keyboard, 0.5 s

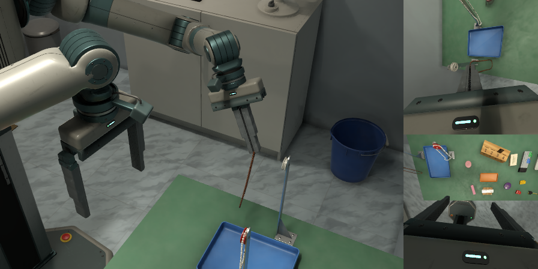R -163 608 584, 0 100 0, -59 0 -81, 128. L 128 782 881, 32 87 -37, -88 41 22, 3. Camera 1083, 0 64 77, 100 0 0

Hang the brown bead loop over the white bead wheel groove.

L> d25 r10 s14 k1 e4 l2 x3
